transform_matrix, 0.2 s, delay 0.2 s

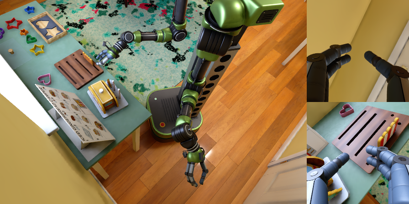R 575 -140 891, 81 -7 -59, -22 -96 -19, 31, tips 0 -25 146, 12 23 146, -12 23 147. L 207 695 969, 14 92 -36, -93 0 -36, 24, tips 0 21 145, 12 -20 147, -12 -20 147. Base. Camera 493 748 1927, -17 -45 -88, -97 22 7
right matrix: 0.552 -0.216 0.805 0.575 -0.278 -0.958 -0.067 -0.140 0.786 -0.188 -0.589 0.891; gripper: 0.031; thumb: 0.000 -0.025 0.146; index: 0.012 0.023 0.146; middle: -0.012 0.023 0.147
left matrix: 0.331 -0.934 0.138 0.207 -0.390 -0.002 0.921 0.695 -0.859 -0.358 -0.365 0.969; gripper: 0.024; thumb: 0.000 0.021 0.145; index: 0.012 -0.020 0.147; middle: -0.012 -0.020 0.147
base: 0.000 0.000 0.000

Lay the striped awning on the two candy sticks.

right matrix: 0.585 -0.565 0.582 0.611 -0.509 -0.814 -0.279 -0.187 0.632 -0.133 -0.764 0.890
left matrix: 0.331 -0.934 0.138 0.207 -0.389 -0.002 0.921 0.695 -0.860 -0.358 -0.363 0.969; gripper: 0.023
